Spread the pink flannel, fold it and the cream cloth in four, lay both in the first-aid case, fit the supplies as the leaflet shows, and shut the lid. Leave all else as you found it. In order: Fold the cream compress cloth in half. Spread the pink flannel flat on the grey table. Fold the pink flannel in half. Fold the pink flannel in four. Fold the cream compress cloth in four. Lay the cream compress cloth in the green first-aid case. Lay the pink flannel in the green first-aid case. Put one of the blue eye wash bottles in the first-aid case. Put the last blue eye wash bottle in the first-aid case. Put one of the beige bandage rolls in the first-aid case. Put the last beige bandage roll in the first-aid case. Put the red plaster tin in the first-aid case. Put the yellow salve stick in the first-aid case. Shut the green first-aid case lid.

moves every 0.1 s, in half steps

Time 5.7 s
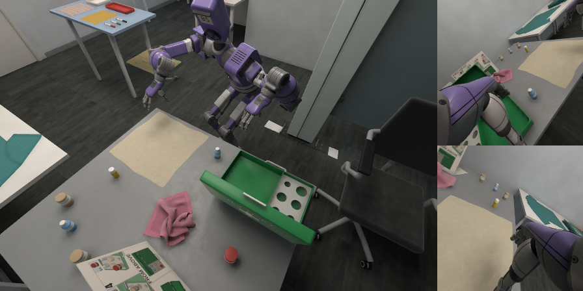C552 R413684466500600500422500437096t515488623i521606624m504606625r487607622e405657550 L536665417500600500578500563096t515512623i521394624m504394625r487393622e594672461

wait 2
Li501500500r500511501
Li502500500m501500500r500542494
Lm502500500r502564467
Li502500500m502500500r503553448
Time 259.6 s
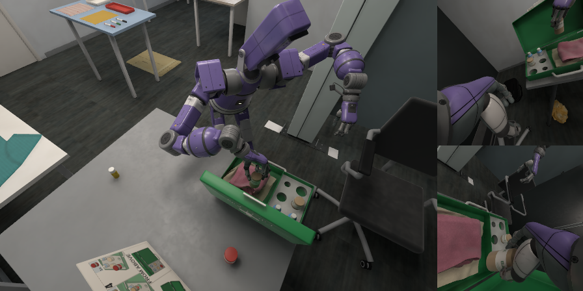C552 R540680350510587452598500521037t515518624i524570625m506571626r490543555e451671385 L640673412500600500508500600045t515483624i524424625m507423625r490460566e645620510

R603538487500482500500
R599538485498482498500
R597538486498482498500
R587534489500484498500
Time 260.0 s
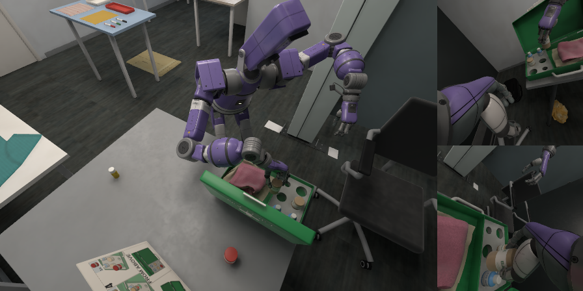C552 R562688347516587454594501534037t515518624i524570625m506571626r490543555e470675380 L640673412500600500508500600045t515483624i524424625m507423625r490460566e645620510

R569526491500488498500
R547518492
R522508495500498500500
R504502499500498500500
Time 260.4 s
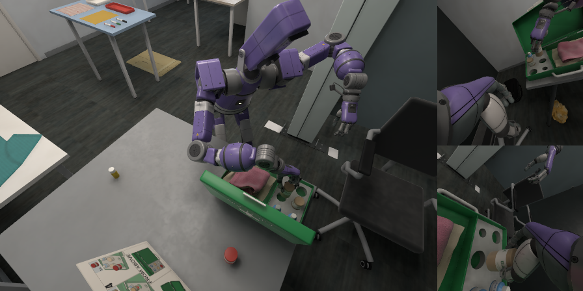C552 R573692345519587455592500539037t515518624i524570625m506571626r490543555e479676378 L640673412500600500508500600045t515483624i524424625m507423625r490460566e645620510

hold
hold
hold
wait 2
R498518502t499519496i498490497m501489496
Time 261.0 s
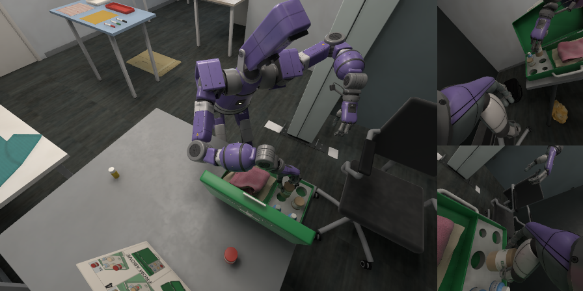C552 R573692345519587455592500540037t515518624i524570625m506571626r490543555e479676378 L640673412500600500508500600045t515483624i524424625m507423625r490460566e645620510

R499536506
R499544506
R499540504
R498538502t502520496i499491498
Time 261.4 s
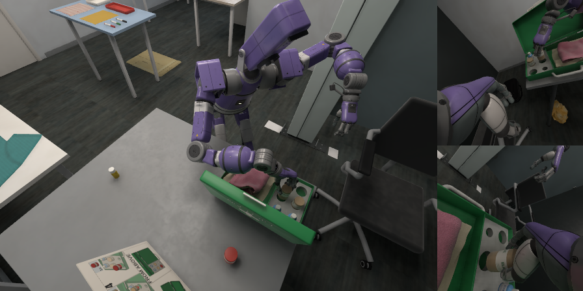C552 R573701346519587455592500540037t513518624i523570625m507570625r490543555e478680381 L640673412500600500508500600045t515483624i524424625m507423625r490460566e645620510

R500536502
R500532500
R502530498
R503526496
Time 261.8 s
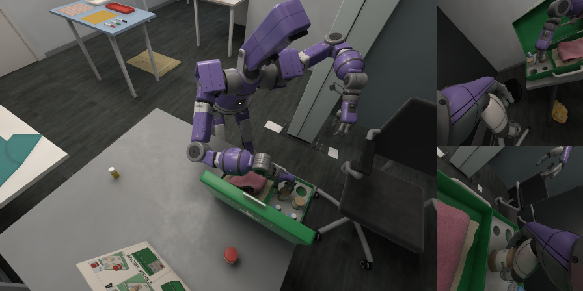C552 R573707346519587455592500540037t513518624i523570625m507570625r490543555e477683383 L640673412500600500508500600045t515483624i524424625m507423625r490460566e645620510

R503524496t503520496m499490497
R502514498
hold
hold
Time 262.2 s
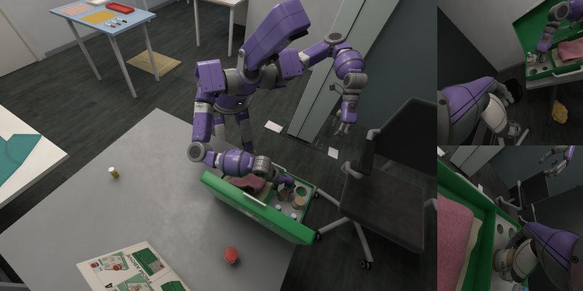C552 R573711346519587455592500540037t515518624i523570625m506570625r490543555e477684384 L640673412500600500508500600045t515483624i524424625m507423625r490460566e645620510

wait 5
Rt501515498i499493499m500492498
Rt500505499i500498499m500497499
Rt500499500i500501500m500501500
Rt500499500i500501500
R500502500t500499500i500502500m500502500
Rt500498500i500502500m500502500
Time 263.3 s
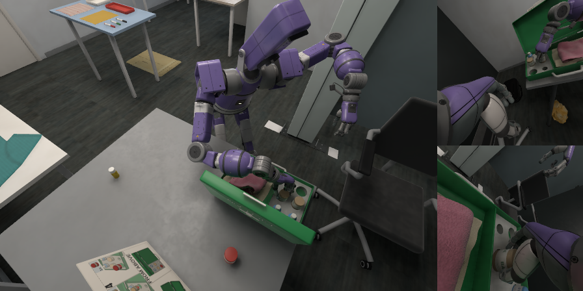C552 R573711346519587455592500540041t515515624i523572625m507572626r490543555e477684384 L640673412500600500508500600045t515483624i524424625m507423625r490460566e645620510

Rt500495500i500507500m500507500r500499502
Rt500490500i500512501m500513500r500499505
Rt500487500i500517501m500517500r500499506
Rt500491500i500513500r500499505
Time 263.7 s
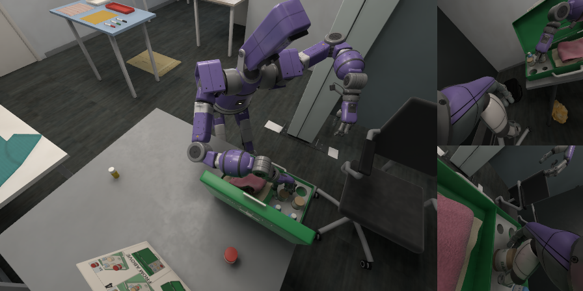C552 R573711346519587455592500540062t515506625i523584626m507584626r490542560e477684384 L640673412500600500508500600045t515483624i524424625m507423625r490460566e645620510

Rr500499505
Rr500499504
Rr500499504
hold
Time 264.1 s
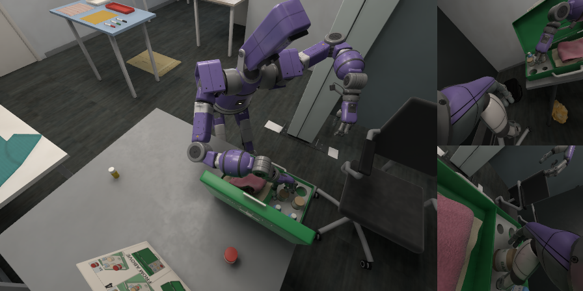C552 R573711346519587455592500540074t515502624i523591625m507591626r490541565e477684384 L640673412500600500508500600045t515483624i524424625m507423625r490460566e645620510

hold
hold
R500496500
R500474500
R500448500
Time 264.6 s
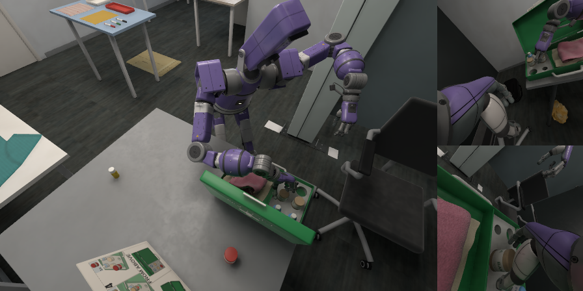C552 R573707346519587455592500540074t515502624i523591625m507591626r490541566e478683383 L640673412500600500508500600045t515483624i524424625m507423625r490460566e645620510

R496428501
R486416502500502500500
R463414507502504500500
R441416510504506499500
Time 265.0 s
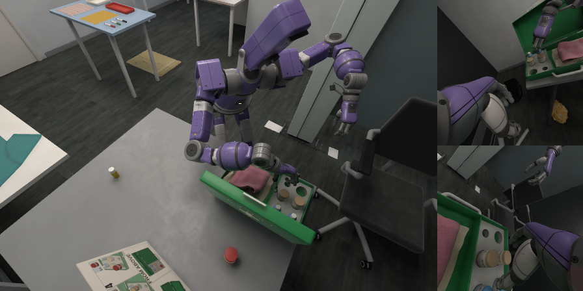C552 R568690347519587455593500538074t515502624i523591625m507591626r490541566e476677379 L640673412500600500508500600045t515483624i524424625m507423625r490460566e645620510

R429416509506506499500
R427416509506506501500e446456491
R428418505506506501500
R425416499506508501500
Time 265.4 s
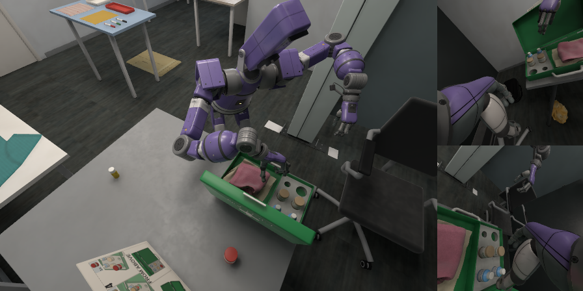C552 R554674348517589457594498534074t515502624i523591625m507591626r490541566e465668378 L640673412500600500508500600045t515483624i524424625m507423625r490460566e645620510

R427420495506508501500
R427420493506508501500
R426422487506508501500
R423422482506508501500
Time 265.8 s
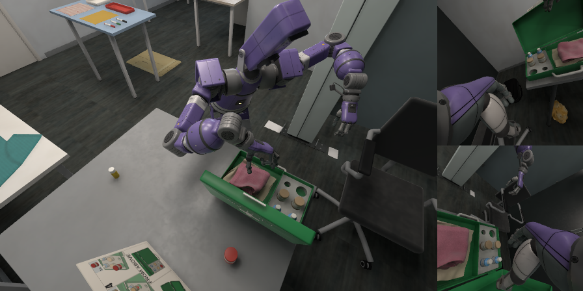C552 R538656347514591460596497528074t515502624i523591625m507591626r490541566e456659377 L640673412500600500508500600045t515483624i524424625m507423625r490460566e645620510

R424424475506510499500
R426426471508512499500
R427434463508512501500
R428442457508512501500
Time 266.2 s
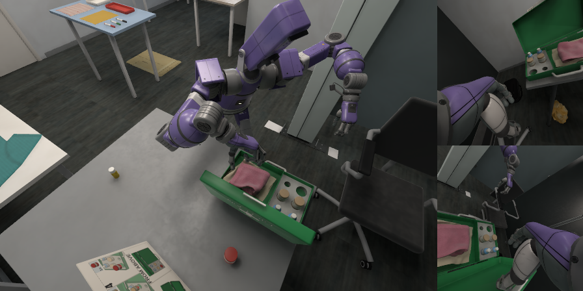C552 R521641341512593464598496520074t515502624i523591625m507591626r490541566e451649378 L640673412500600500508500600045t515483624i524424625m507423625r490460566e645620510

R441460461506510501500
R458476469504508501500
R480490482
hold
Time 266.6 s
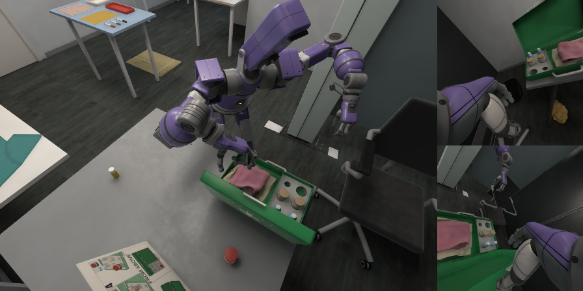C552 R512635335509594467599495515074t515502624i523591625m507591626r490541566e450644378 L640673412500600500508500600045t515483624i524424625m507423625r490460566e645620510

R500500500
hold
hold
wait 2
B504497500
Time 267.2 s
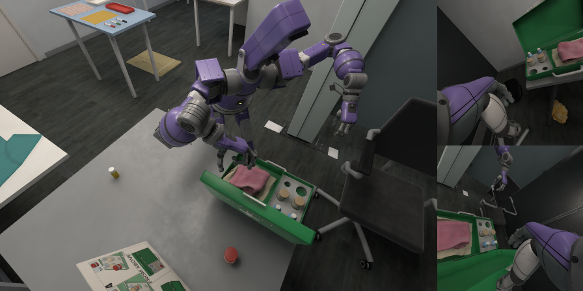C552 R512634335509594467599496515074t515502624i523591625m507591626r490541566e450644378 L640673412500600500508500600045t515483624i524424625m507423625r490460566e645620510

B514491500
B527483500
B537476500
B540474500
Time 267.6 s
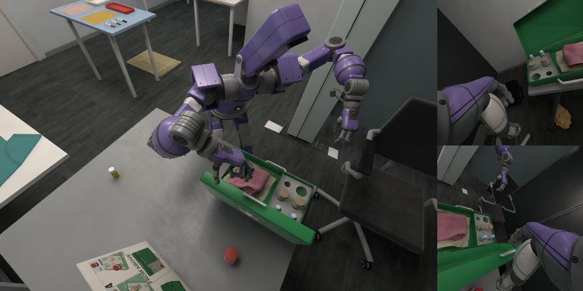C552 R507635321509594467599496515074t515502624i523591625m507591626r490541566e447644366 L636673398500600500508500600045t515483624i524424625m507423625r490460566e642620499

B536477500
B525484500
R503496506500500500500 B510493501
hold
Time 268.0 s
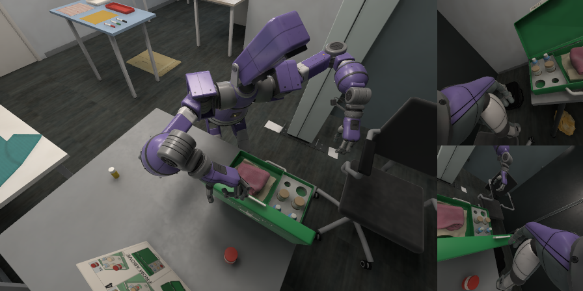C552 R504635310509594467599495515074t515502624i523591625m507591626r490541566e443644353 L632674388500600500507500600045t515483624i524424625m507423625r490460566e638620486

hold
hold
hold
hold
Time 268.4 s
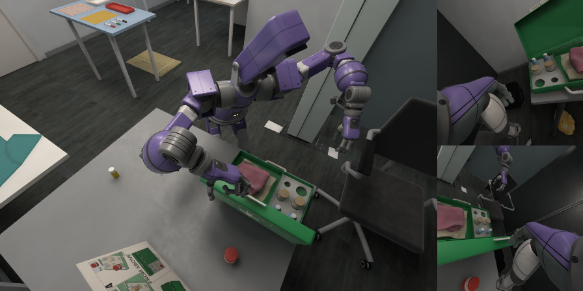C552 R504635311509594467599495515074t515502624i523591625m507591626r490541566e443644354 L633673389500600500507500600045t515483624i524424625m507423625r490460566e638620487

hold
hold
hold
R503514490504506499500
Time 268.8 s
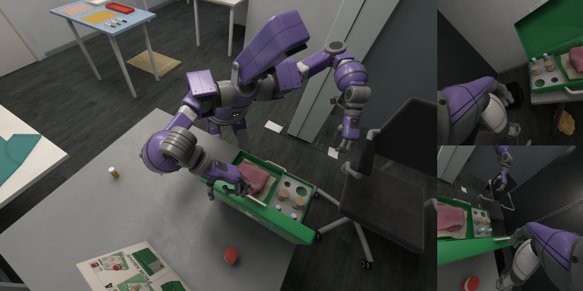C552 R504635311509594467599495514074t515502624i523591625m507591626r490541566e443644354 L633673389500600500507500600045t515483624i524424625m507423625r490460566e638620487

R505530479510514501500
R506554467514520500500
R505574459514520500500
R503586457512520500500
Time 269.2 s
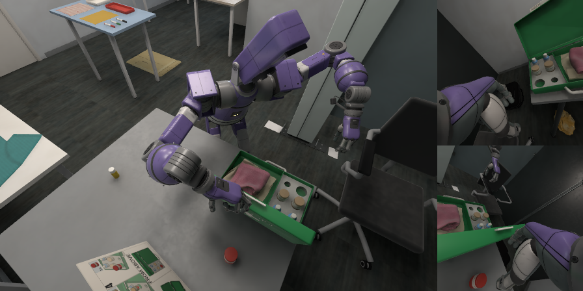C552 R505645305505597475600495502074t515502624i523591625m507591626r490541566e444649354 L633673389500600500507500600045t515483624i524424625m507423625r490460566e638620487

R503590457510518501500
R503592457510516501500
R503592459510516501500
R503592461510516499500
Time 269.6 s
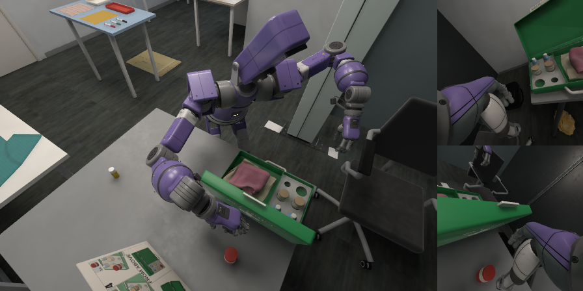C552 R506665296502598483599496489074t515502624i523591625m507591626r490541566e445657355 L633673389500600500507500600045t515483624i524424625m507423625r490460566e638620487

R503592461510516499500
R505594461510516501500
R509592463510518501500
R512588464512520500500
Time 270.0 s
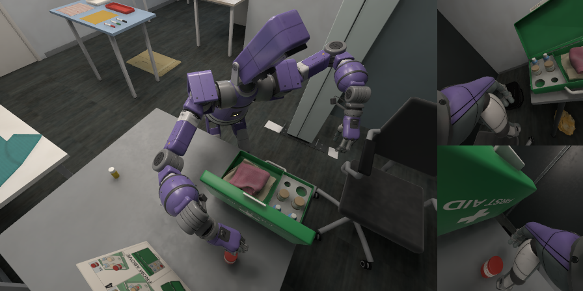C552 R507688287501600492597497474074t515502624i523591625m507591626r490541566e449664355 L633673389500600500507500600045t515483624i524424625m507423625r490460566e638620487

R512580470512520500500
R513564478510518501500
R513542488508514501500
R509520495
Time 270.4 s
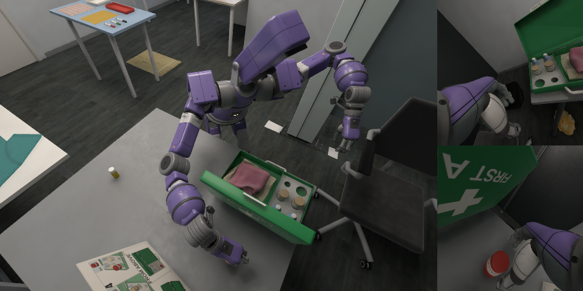C552 R510700283500600500593500463074t515502624i523591625m507591626r490541566e455667354 L633673389500600500507500600045t515483624i524424625m507423625r490460566e638620487

hold
R500498500500500500500
Re494492499
hold
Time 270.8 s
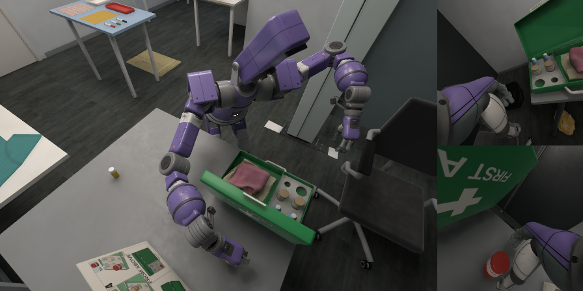C552 R510700283500600500593500463074t515502624i523591625m507591626r490541566e455667354 L633673389500600500507500600045t515483624i524424625m507423625r490460566e638620487

hold
hold
R504516499t500504500i500495500m500495500
R506532499
